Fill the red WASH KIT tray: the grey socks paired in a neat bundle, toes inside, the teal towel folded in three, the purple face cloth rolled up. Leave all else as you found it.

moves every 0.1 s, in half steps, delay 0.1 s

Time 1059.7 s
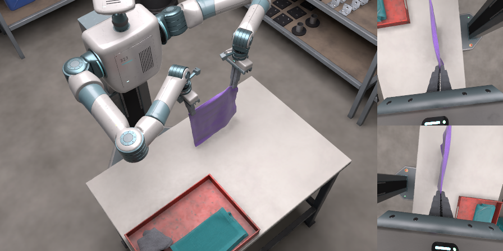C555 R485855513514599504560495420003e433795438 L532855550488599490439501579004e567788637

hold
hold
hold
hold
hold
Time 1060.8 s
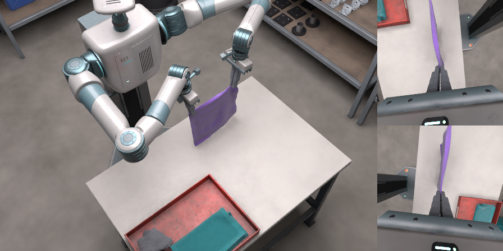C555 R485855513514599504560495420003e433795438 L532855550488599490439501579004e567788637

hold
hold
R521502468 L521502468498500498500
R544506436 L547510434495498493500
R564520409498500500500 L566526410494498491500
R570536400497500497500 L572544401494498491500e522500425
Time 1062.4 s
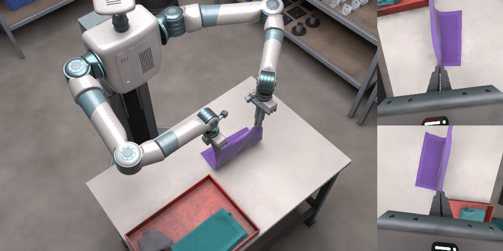C555 R514887476515599502560493420003e428817436 L561889512493599485438507578004e574798601

R538572449e514534519 L537572451e500532434
L520540472
R506514489
L500502498498500498500
hold
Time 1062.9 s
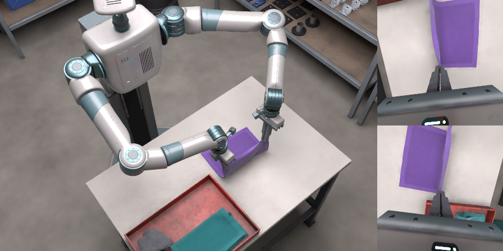C555 R520899468516599502560492420003e430821438 L567900504494599485438508578004e574801593

hold
hold
hold
hold
R505518485503506503500 L511520476505506503500
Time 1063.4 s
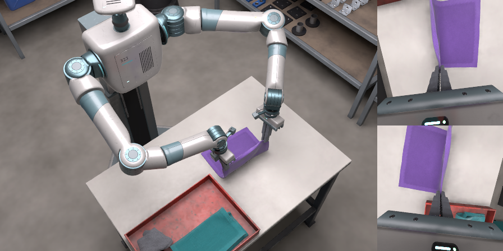C555 R520899468516599502560492420003e430821438 L568901504494599485438508578004e574802593

R513538470509512506500 L525542450509514504500
R519554459507516506500 L533562433507516504500
R520558455500514500500 L535564432500514500500
R515554466488512491500 L527558449488508491500
R508544481475510484500 L517546467475502482500
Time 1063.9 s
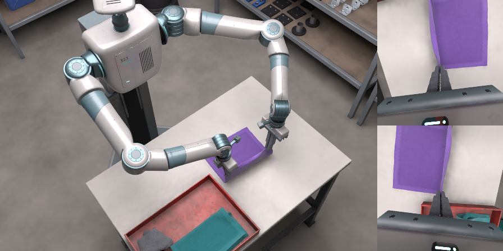C555 R524907462514599504554496416003e432826441 L573910494491599489445504583004e572809579

R496534499468508479500 L506532491468498479500
R486530516464506478500 L494522507464496476500e507512561
R480530524462506476500 L488518516464494478500e507512571
R480532528462506476500 L484520519464494478500
R479534530462506476500 L484522519462494478500
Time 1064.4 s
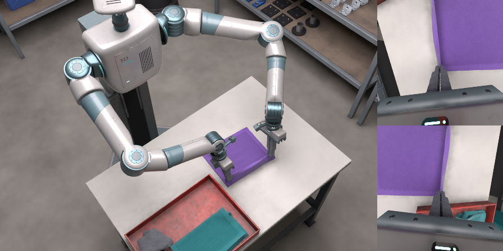C555 R523915463527595481547470417003e429830441 L574917493505595469446529579004e573812590

R481534531466506476515 L484520517463496480514
R484524527 L485512515
R487508522490502492511 L485498513489500494512
R486486519502500500500 L484480517502500500500
R483470521510498508500 L481468521511502506500
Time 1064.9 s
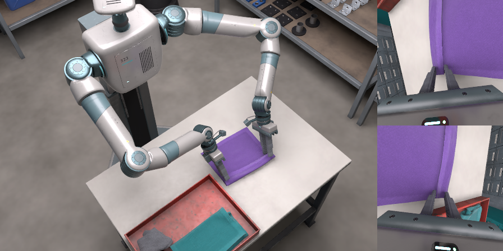C555 R520919468536586465540451422028e429836443 L572919496515587453448547571027e573817600

R487450522519498514500 L479450520520502512500
R496440520526496520504 L479440514529504516505
R515446507533496526500 L483446494537504518500e505438427
R532460493537494528504 L483460472541506519504e499448391
R547472481538494531500 L487472456545506520500
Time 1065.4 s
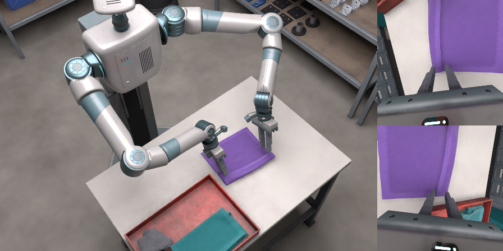C555 R519911471526594479547468417036e431828442 L569911498506594468446531578037e574807593

R554476475540494531503 L488476448545506520503
R556478475539496529500 L488478448545506520500
R552476476537496528500 L488478450541506517500
R538482486528496520500 L488480463532504513500
L489486477
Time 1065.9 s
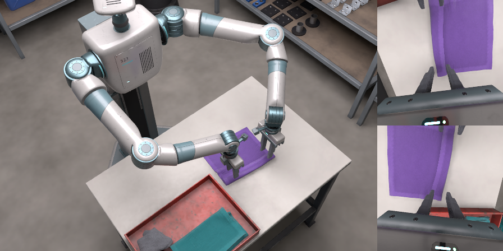C555 R530907465505600504553501415039e444824451 L568907489493600497447499585040e569804567

hold
hold
L498496502500500500500
hold
L498498500
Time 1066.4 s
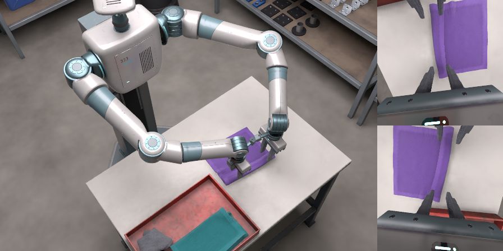C555 R532906465502599510553507416039e446824453 L567906487490600502448493585040e568805564

R498500500500500500497 L498502500500500500496
R495530503502504502500 L498532498502504500500
R494570507505508503500 L500570498505508503500
R494592507505508503500 L500592498505508503500e475564456
R495590505 L501590496e474560458
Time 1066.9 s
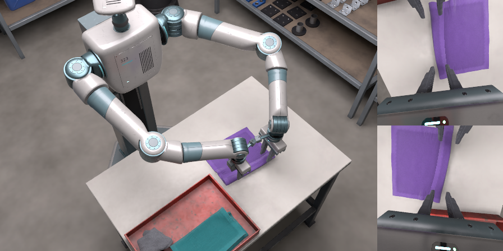C555 R532912465501599511551509415036e448829456 L567912486489599504450491586036e566810560

R496564501502504500500 L500564498502504500500
R495538503 L498538500
L498516502
hold
hold
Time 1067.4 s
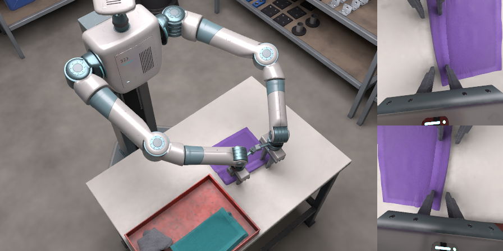C555 R532923466501599513549511414036e449833460 L568923486489599506452489587035e564815557

R496502501500500500464 L498504502500500500464
R496502501
hold
hold
R497508497498500500500 L497508503
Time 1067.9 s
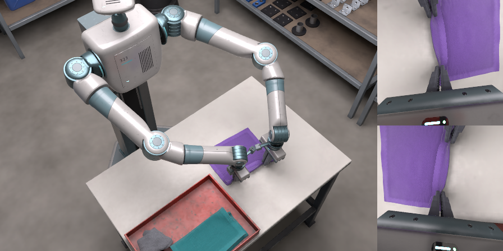C555 R532922466501599513550511414005e449833460 L568922486489599505452490587005e564815557

R493492503489500496500 L494494509491498494500
R490474508478502489500 L490476516480498488500
R484460519467502483500 L484462527467496481500
R477456530462504478500 L478458536459498479500
R474460537458504475500 L472460543456498476500
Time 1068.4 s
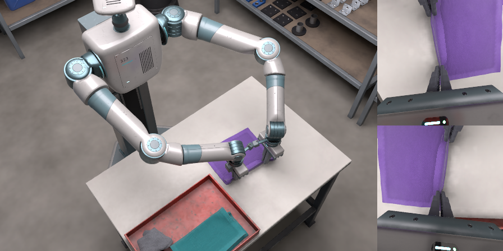C555 R531919467507600501549497413004e444829452 L567919488496600495450502587004e570810569

R473476539456504474500 L470474543454498476500
R476492536456504474500 L471490539454496476500
R479506532454504476500 L474504535454496476500
R479516530454504476500 L476514534452496475500
R482522529454504474500 L477520530452496475500
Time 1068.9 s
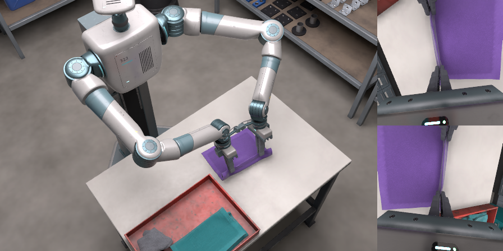C555 R527916474523593472544464418004e442828451 L562916496513593466452535580004e573812591

R484520525460504477515 L480516526458498479515
R488508520473502484500 L486504519470498486500
R491494514486500491518 L489492512484500490519
R491482512497500497500 L490482510495500497500
R486470517502500500500 L486472519502500500500
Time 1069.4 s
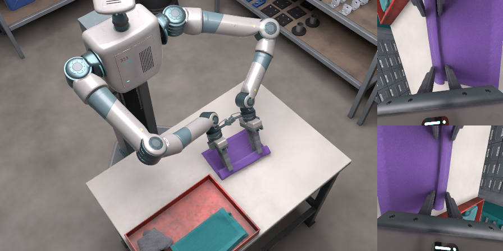C555 R524918478533582453537443427037e445832455 L560918500523582448456557570037e572820604

R479452530507500504500 L481452533507500504500e508460522
R468442544512498509500 L475440550515500507500e508448522
R454446554521496515500 L472446566524500511500e510438522
R440460559528496522497 L469460577532498515497e507442514
R430474559533496526500 L468476585537498516500e507446508
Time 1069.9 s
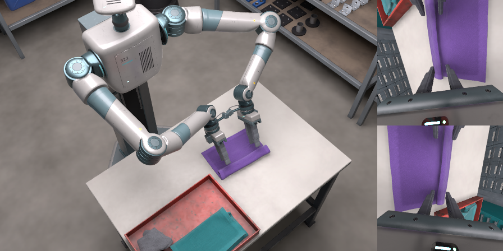C555 R519910486529587460541451423037e444827452 L556910508520587454454549574037e573812609

R426482560537494528500 L469484589543496517500
R424488561538494531500 L468488591545498518500
R422490561538494531500 L468490593547498520500
R421490563538494531500 L467490595547498520500
R431492553533494526500 L472492582541498517500
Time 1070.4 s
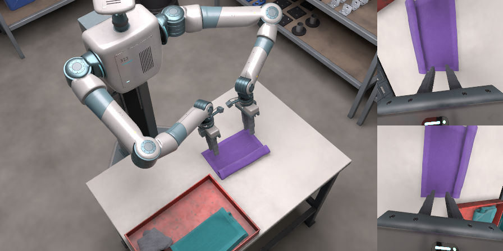C555 R505907497512598483550479416034e439827447 L550907525509598480448522583034e574804609

R454494535523496517500 L480494555528498512500
L488496528
hold
R495498503
hold
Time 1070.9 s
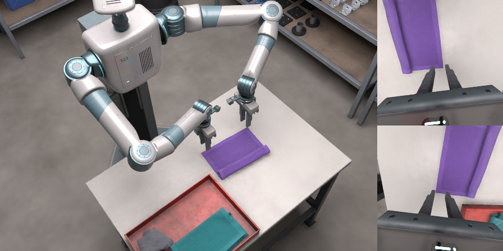C555 R498906503503600496553495416034e437828446 L548906534503600495447506584034e574802609

hold
R497540505500502500500 L502540500500502500500
R498580508500504500500 L506578501500504500500
R498600510 L505598503e498544469
R499590506500504500500 L506588501500504498500
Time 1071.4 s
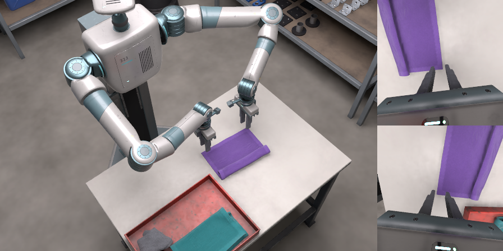C555 R498915504502600496552495415034e436833448 L548915534502600496448505585034e574806606

R497562503 L502562500
R495536503 L498534500
L498516502
R498506502
hold
